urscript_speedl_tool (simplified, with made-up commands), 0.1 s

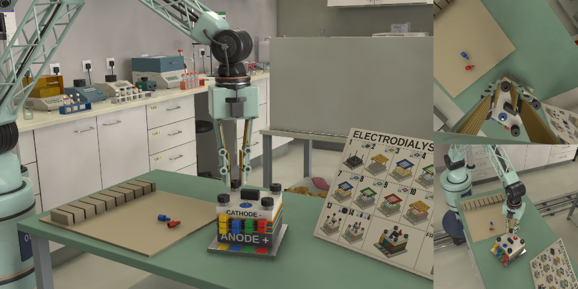R 36 399 1292, 0 100 1, 99 0 15, 27. Base. Camera 1397, -1 23 97, 100 3 0

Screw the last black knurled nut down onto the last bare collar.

speedl(in_tool([0.002, 0.004, 0.001, -0.01, 0.00, 1.46]), a=5)
rq_move(223)
set_base([0.000, 0.000, 0.00])
